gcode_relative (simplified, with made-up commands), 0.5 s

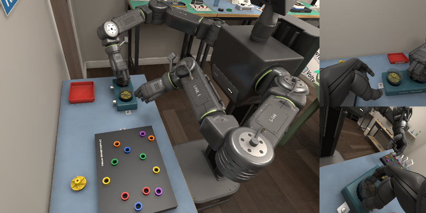R 513 -180 65, 0 0 -100, -29 96 0, 50, tips 11 8 104, 20 71 105, 5 71 105, -9 35 48, -18 34 44. L 464 -6 120, 16 -54 -82, -96 -27 0, 24, tips 13 -14 105, 13 -64 105, 5 -37 62, -8 -34 56, -18 -33 50. Base. Camera 613 518 582, -28 -67 -69, -95 29 11

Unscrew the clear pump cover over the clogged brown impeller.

T1 G91 G1 X0.5 Y-0.6 Z0.8 A-0.1 B0.1 C-11.6 S58.7
T1 M100 (thumb) -3.1 -39.5 9.9
T1 M100 (index) 1.9 23.2 2.9
T1 M100 (middle) -0.4 20.9 4.7
T2 G91 G1 X0.0 Y0.0 Z0.0 A0.0 B0.0 C0.0 S23.4
